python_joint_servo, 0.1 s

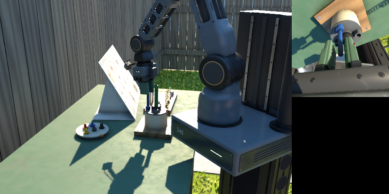R joints 73 14 129 -1 43 -7, 150 -310 172, -5 10 -99, -91 -42 0, 24. Torso joints 565. Base. Camera 759 678 561, -49 -80 -34, -85 52 0
arm.servo_j([1.280, 0.251, 2.248, -0.023, 0.753, -0.127])
arm.gripper.move(0.024)
torso.move(0.565)
base.move(0.000, 0.000, 0.000)

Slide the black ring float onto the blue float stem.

arm.servo_j([1.279, 0.191, 2.228, -0.020, 0.834, -0.121])
